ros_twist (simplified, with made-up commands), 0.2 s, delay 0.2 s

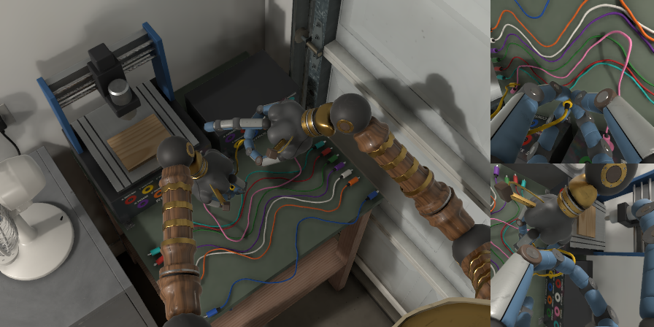R 772 -230 1145, 60 50 -63, 77 -59 26, 0, tips 0 -8 165, 116 0 177, 0 7 165, -116 0 177. L 788 -182 925, -9 -40 -91, -66 71 -25, 7, tips 0 9 178, 17 1 178, -1 -18 178, -10 -2 180. Base. Camera 156 168 2301, 42 -27 -87, -58 -82 -3

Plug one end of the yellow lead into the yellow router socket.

right_twist: {linear: {x: 0.000, y: -0.015, z: 0.004}, angular: {x: 0.00, y: 0.00, z: 0.00}}
right_gripper: {position: 0.000}
right_thumb: {thumb_x: 0.000, thumb_y: -0.009, thumb_z: 0.005}
right_index: {index_x: 0.017, index_y: 0.000, index_z: -0.006}
right_middle: {middle_x: 0.000, middle_y: 0.014, middle_z: 0.008}
right_ring: {ring_x: -0.016, ring_y: 0.000, ring_z: -0.004}
left_twist: {linear: {x: 0.000, y: 0.000, z: 0.000}, angular: {x: 0.00, y: 0.00, z: 0.00}}
left_gripper: {position: 0.000}
left_thumb: {thumb_x: 0.000, thumb_y: 0.000, thumb_z: 0.000}
left_index: {index_x: 0.000, index_y: 0.000, index_z: 0.000}
left_middle: {middle_x: 0.000, middle_y: 0.000, middle_z: 0.000}
left_ring: {ring_x: 0.000, ring_y: 0.000, ring_z: 0.000}
cmd_vel: {linear: {x: 0.000, y: 0.000}, angular: {z: 0.00}}
